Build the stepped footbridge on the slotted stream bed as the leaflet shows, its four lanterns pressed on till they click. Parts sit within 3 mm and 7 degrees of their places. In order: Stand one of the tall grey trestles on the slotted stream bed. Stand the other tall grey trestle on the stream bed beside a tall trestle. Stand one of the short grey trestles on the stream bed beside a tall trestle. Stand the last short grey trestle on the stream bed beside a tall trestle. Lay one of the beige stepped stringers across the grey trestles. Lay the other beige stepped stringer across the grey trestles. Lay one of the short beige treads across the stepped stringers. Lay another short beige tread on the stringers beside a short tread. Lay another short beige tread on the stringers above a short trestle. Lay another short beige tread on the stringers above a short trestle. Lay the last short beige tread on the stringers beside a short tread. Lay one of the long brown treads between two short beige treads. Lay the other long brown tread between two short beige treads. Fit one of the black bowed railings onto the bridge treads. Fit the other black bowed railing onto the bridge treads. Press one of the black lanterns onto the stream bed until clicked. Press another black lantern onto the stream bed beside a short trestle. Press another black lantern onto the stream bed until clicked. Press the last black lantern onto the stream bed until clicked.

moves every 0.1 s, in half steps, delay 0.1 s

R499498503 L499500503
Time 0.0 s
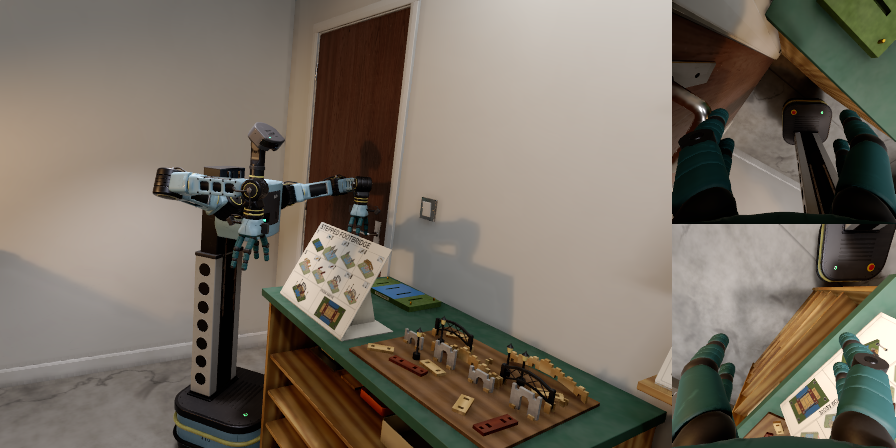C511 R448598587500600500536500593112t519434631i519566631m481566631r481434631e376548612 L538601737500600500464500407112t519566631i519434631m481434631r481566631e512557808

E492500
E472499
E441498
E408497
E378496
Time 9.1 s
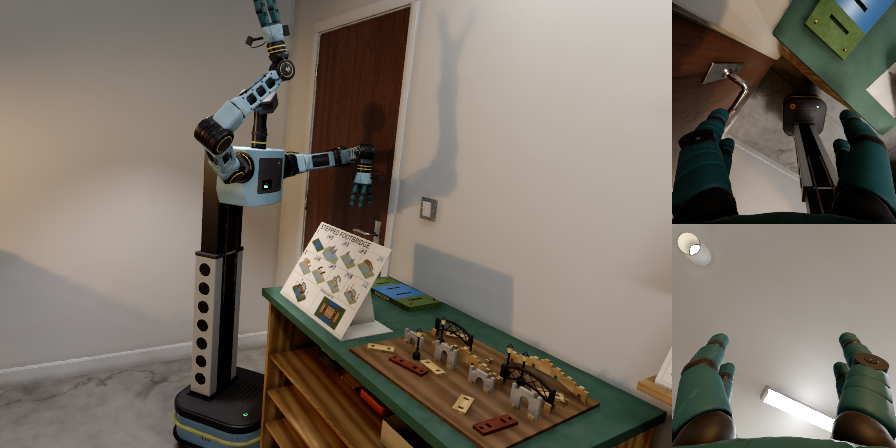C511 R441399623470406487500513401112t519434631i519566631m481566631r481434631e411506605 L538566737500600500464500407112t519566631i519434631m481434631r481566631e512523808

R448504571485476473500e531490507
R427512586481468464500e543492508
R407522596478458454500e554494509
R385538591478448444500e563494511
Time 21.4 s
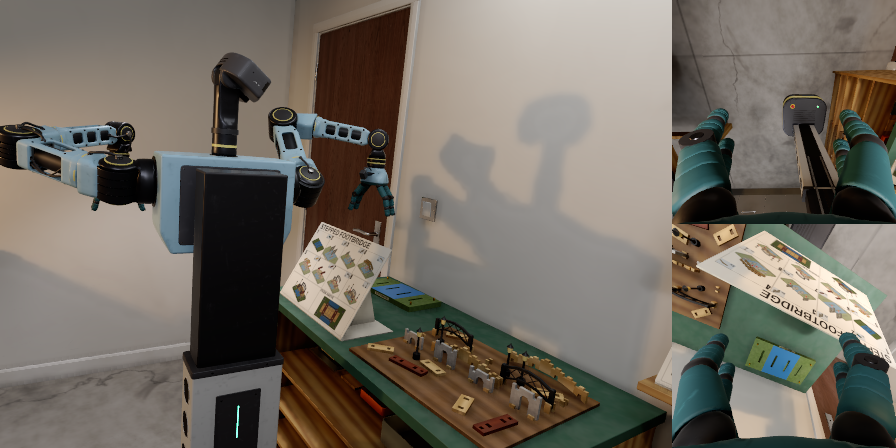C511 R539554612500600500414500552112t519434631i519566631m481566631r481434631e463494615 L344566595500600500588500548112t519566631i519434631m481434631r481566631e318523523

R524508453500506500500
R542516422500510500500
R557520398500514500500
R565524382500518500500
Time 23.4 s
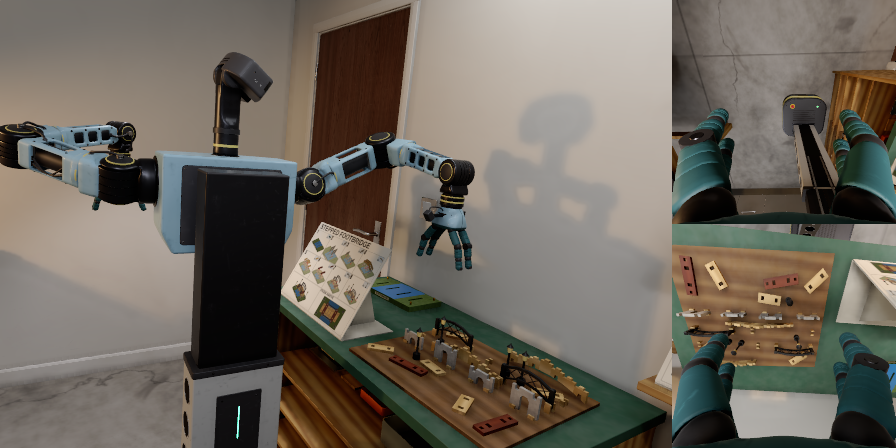C511 R583570532499600501441499581112t519434631i519566631m481566631r481434631e543509595 L344566595500600500588500548112t519566631i519434631m481434631r481566631e318523524

R526510474498504499500e550658489
R529514459498504499500e556722449
R536520430498508499500e552718397
R538528406501512498500e538646372
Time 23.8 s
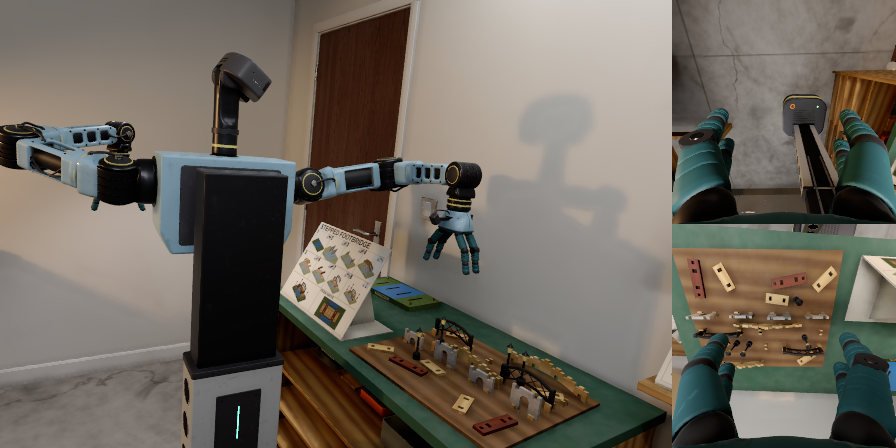C511 R587572528499600499444500583112t519434631i519566631m481566631r481434631e551538590 L344566595500600500588500548112t519566631i519434631m481434631r481566631e318522524

R532536405504514498500e523572386
R524536426e512526425
R514532456e505504466
R508526481
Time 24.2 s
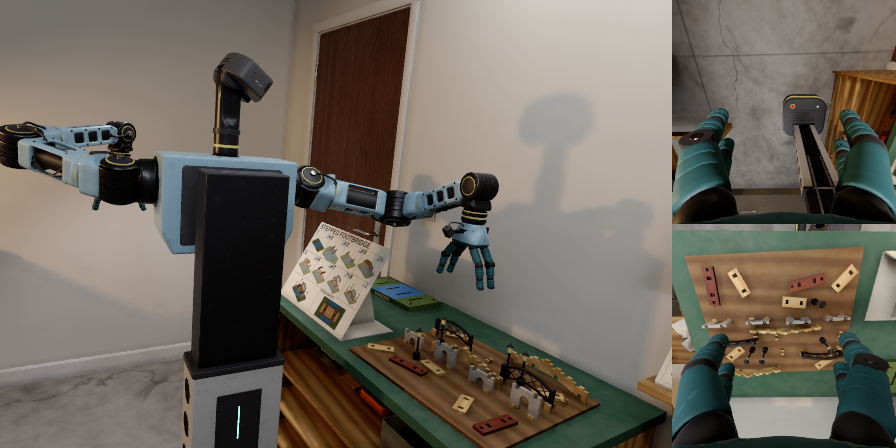C511 R592578514499600501449499586112t519434631i519566631m481566631r481434631e554547574 L344566594500600500588500548112t519566631i519434631m481434631r481566631e318523524

hold
R500508500498502499500
hold
hold
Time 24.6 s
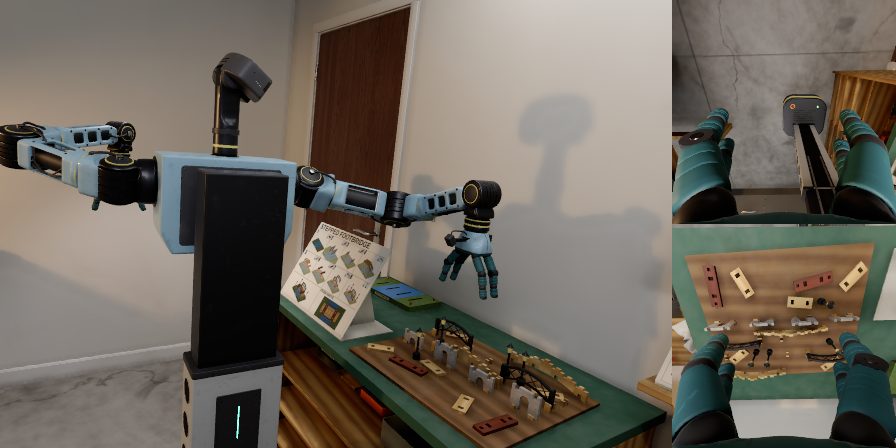C511 R593580513499600500450499586112t519434631i519566631m481566631r481434631e554547575 L344566595500600500588500548112t519566631i519434631m481434631r481566631e318523524

hold
hold
hold
hold
hold
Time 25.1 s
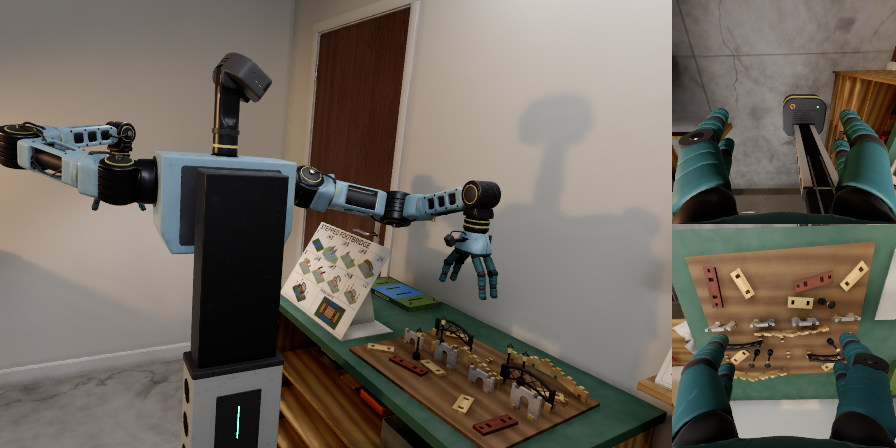C511 R593581513500600500450500587112t519434631i519566631m481566631r481434631e554547575 L344566594500600500588500548112t519566631i519434631m481434631r481566631e318523524

hold
R498500499
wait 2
E499504
E495518
R498498499 E491533
E490537
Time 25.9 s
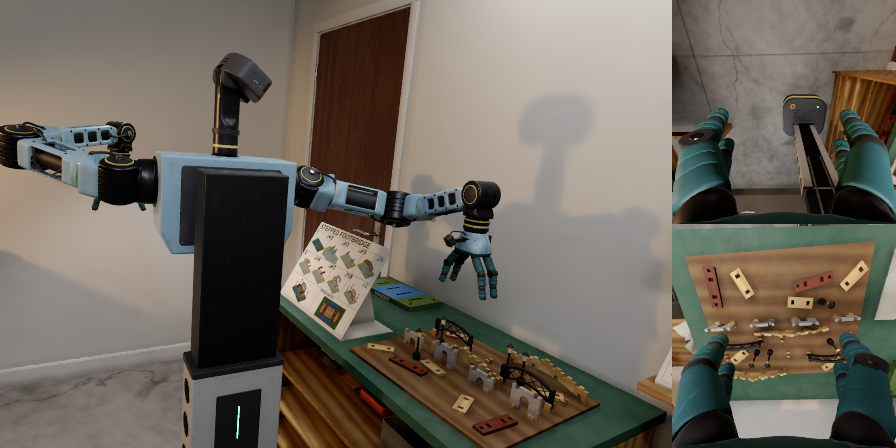C511 R593581513500600500450500587112t519434631i519566631m481566631r481434631e554547575 L344566594500600500588500548112t519566631i519434631m481434631r481566631e318523524

hold
hold
hold
hold
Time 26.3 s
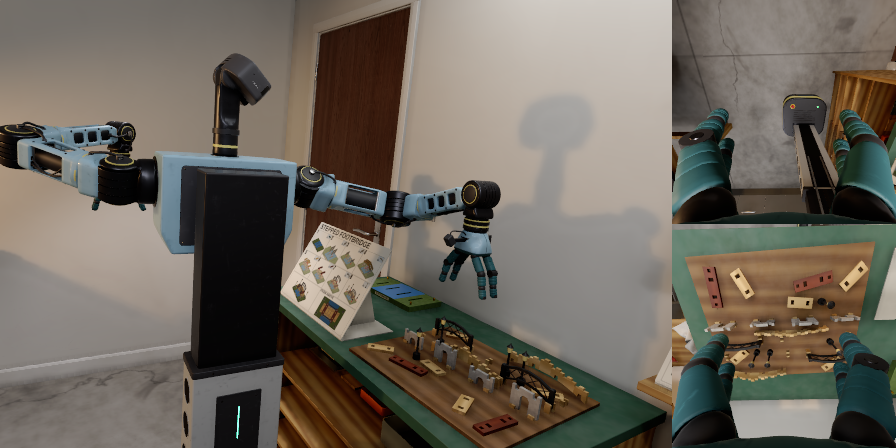C511 R593580513500600500450500587112t519434631i519566631m481566631r481434631e554547575 L344566594500600500588500548112t519566631i519434631m481434631r481566631e318523524

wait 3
R499504497500492500500t500509500i500491500m500491500r500509500
R501506496500482500500t500512500i500488500m500488500r500512500
R500512493500470500500t500511500i500489500m500489500r500511500
R501514491500462500500t500511499i500489499m500489499r500511499
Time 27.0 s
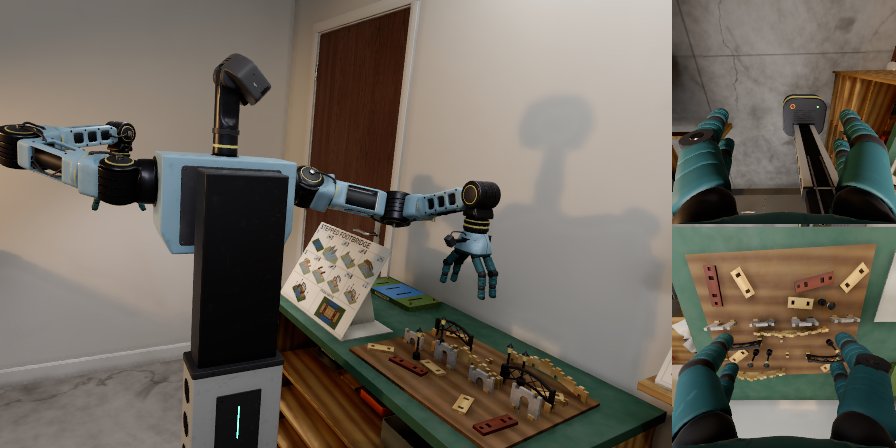C511 R593581513499600500443500582094t519445631i519556631m481556632r481444632e554547575 L344566595500600500588500548112t519566631i519434631m481434631r481566631e318523524

R501516488500456500500t500511500i500489500m500489500r500511500
R501518488500452500500t500511500i500489500m500489500r500511500
R502518489500452500500t500512500i500488500m500488500r500512500
R502518489501452498500t500512500i500489500m500489500r500511500
